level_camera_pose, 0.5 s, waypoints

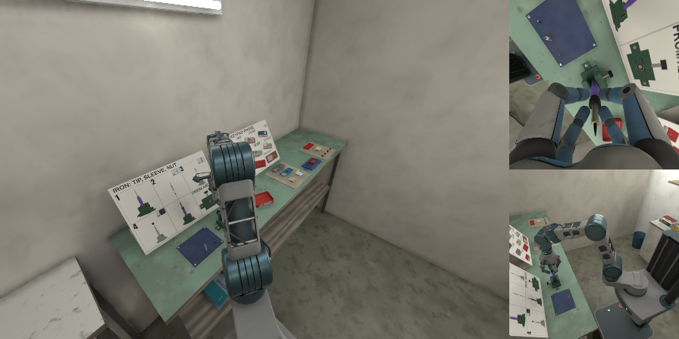R -136 584 636, 0 100 0, 40 0 92, 29, tips 0 -24 157, 24 0 158, 0 24 157, -24 0 158. Base. Camera 733, 0 56 83, 100 0 0
R466646409500600500540500592029t500500500i500500500m500500500r500500500 B500500500

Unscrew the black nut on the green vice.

R466646409500600500600500507029t500501500
